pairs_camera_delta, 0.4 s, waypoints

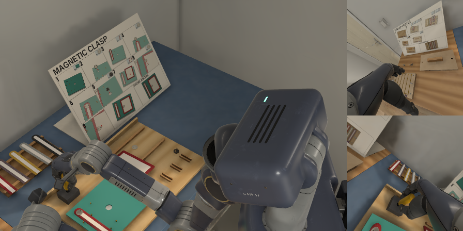R -312 199 1384, -8 69 72, -78 -49 38, 10, tips 15 33 124, 23 58 126, 6 57 125, -10 41 58, -22 40 53. L -342 335 954, 0 73 69, 100 0 0, 96, tips 15 12 123, 21 -106 124, 4 -106 125, -13 -107 122, -28 -104 102. Base. Camera 1167, 0 -73 -69

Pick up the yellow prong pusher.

R: position x=+7 y=-8 z=-24 rotation rx=-1.4 ry=-12.8 rz=-14.8 grip=-10 thumb thumb_x=+3 thumb_y=+21 thumb_z=-7 index index_x=-2 index_y=-12 index_z=-5 middle middle_x=+0 middle_y=-10 middle_z=-5 ring ring_x=+0 ring_y=+1 ring_z=-2 little little_x=+0 little_y=+1 little_z=-2
